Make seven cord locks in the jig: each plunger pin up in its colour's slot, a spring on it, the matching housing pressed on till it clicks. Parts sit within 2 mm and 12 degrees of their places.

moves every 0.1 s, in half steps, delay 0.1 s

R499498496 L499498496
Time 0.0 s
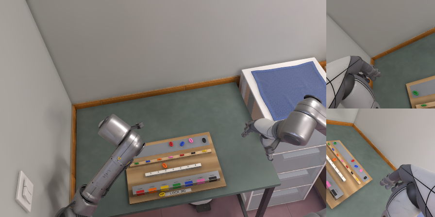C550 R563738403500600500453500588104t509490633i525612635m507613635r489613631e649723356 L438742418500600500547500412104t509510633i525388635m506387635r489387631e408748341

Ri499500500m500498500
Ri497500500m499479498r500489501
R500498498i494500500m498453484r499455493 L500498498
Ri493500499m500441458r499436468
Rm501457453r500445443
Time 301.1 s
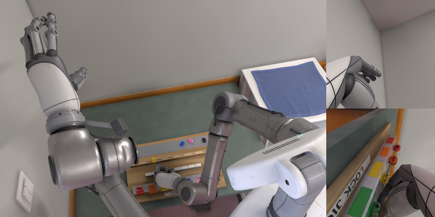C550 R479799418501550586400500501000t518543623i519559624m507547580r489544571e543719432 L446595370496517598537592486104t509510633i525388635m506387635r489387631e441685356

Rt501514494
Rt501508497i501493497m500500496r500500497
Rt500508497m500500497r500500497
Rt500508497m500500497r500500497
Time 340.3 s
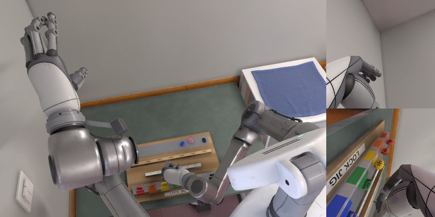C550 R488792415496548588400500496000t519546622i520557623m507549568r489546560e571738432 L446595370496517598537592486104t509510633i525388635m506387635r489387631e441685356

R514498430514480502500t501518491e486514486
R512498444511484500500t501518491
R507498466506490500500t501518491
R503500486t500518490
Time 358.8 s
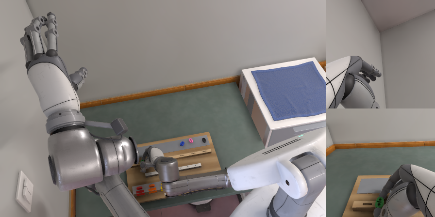C550 R454802429442581507511500599009t517533623i518569625m507547580r489544571e568768394 L446595370496517598537592486104t509510633i525388635m506387635r489387631e441685356

Ri501495497
R501498498t500507498i501493497m500500496r500500497
R501494498i501494498m500500497r500500497
R501488498
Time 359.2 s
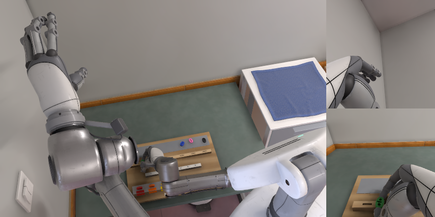C550 R454802429442581506511500599009t517533622i518569624m507547576r489544568e568768394 L446595370496517598537592486104t509510633i525388635m506387635r489387631e441685356

R503480497501498498500t501505499m500500497r500500497
R506474496500492494500t500504499i500496499m500500497r500500497
R515474491502478479500m500501498r500501498
R524478484504462465500e508474555
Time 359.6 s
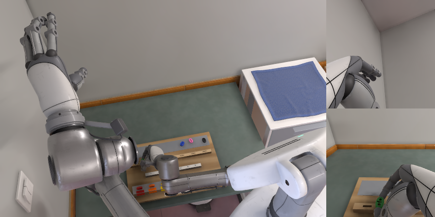C550 R455798427447585503504499600009t517533622i518569624m507547572r489544565e569767396 L446595370496517598537592486104t509510633i525388635m506387635r489387631e441685356

R534478475510448450500i501495499e507460572
R539478468515438441500e501452576
R541478463522432440500e496448574
R544480462530430443500t500505499i501494498
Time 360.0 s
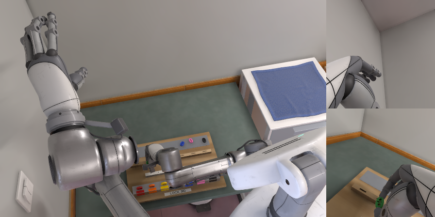C550 R464794421483599499461494592009t517533622i518569624m507548572r489545564e570758411 L446595370496517598537592486104t509510633i525388635m506387635r489387631e441685356

R544484460539428447500m500500499r500500499
R546492456544428451500t501506498i501493497
R549498455550428458500m500500498r500501498e503456546
R553502455556428464500e508458544
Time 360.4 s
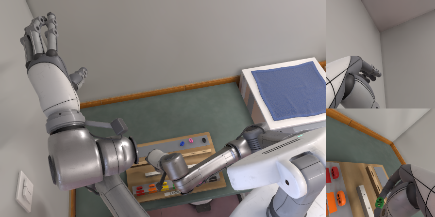C550 R475792414511595530419491558009t517533622i518569624m507548571r489545563e571749421 L446595370496517598537592486104t509510633i525388635m506387635r489387631e441685356

R555504455559428472500e516462539
R557506456560428479500e522468535
R553506459557432489500e528470533
R551508465550440494500e530472527
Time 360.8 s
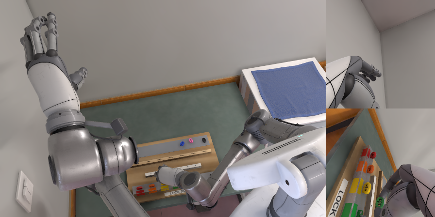C550 R485792407497571570401490506009t517533622i518569624m507548570r489546562e575743429 L446595370496517598537592486104t509510633i525388635m506387635r489387631e441685356

R536504476533458498500
R521504487520476499500
R507502492
R502500496t501505499i501495498
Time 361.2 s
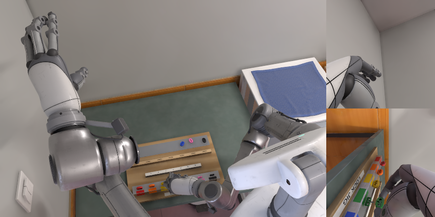C550 R490792404482558579402492484009t517533622i518569624m507548570r489546562e579740431 L446595370496517598537592486104t509510633i525388635m506387635r489387631e441685356

Rt500504499i500496498m500500501r500499501
Rm500500502r500499502
hold
R500500500m500500502
